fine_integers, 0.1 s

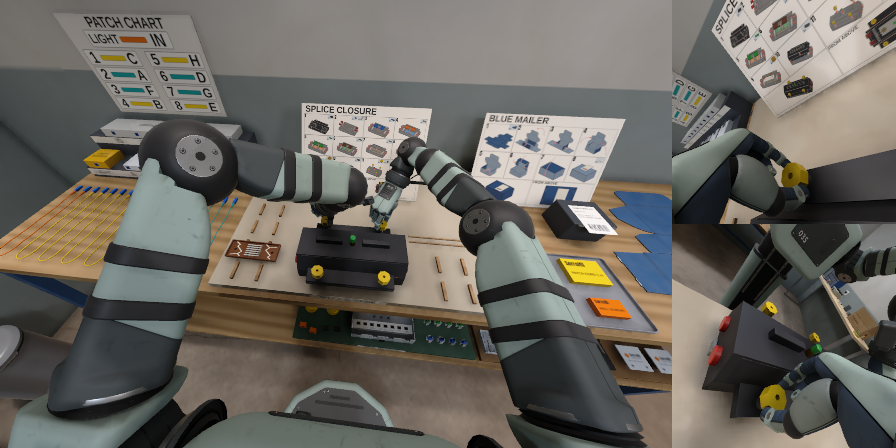R 564 -79 104, 0 0 -100, -79 61 0, 14, tips 13 22 104, 13 61 105, 5 36 62, -9 34 55. L 563 82 103, 0 0 -100, -85 -53 0, 14, tips 13 -20 104, 12 -56 105, 6 -37 61, -8 -34 55. Base. Head 6 49. Camera 134 8 582, 65 7 -76, 10 -99 0
56374,-7946,10417,13894,-28127,-9,1395,1269,2202,10440,1283,6093,10485,542,3621,6210,-874,3378,5495,56292,8194,10261,27502,-15167,55,1390,1325,-1988,10442,1236,-5566,10543,569,-3709,6121,-828,-3413,5452,0,0,0,1031,8514

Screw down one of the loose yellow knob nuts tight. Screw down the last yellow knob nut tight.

56278,-8001,10355,9885,-29742,50,0,1368,3252,10139,1382,4928,10289,542,3620,5960,-874,3378,5295,56334,8240,10286,25210,-18717,33,0,1398,-3501,10055,1438,-4239,10101,568,-3706,5839,-828,-3410,5212,-6,-3,-3,1033,8514
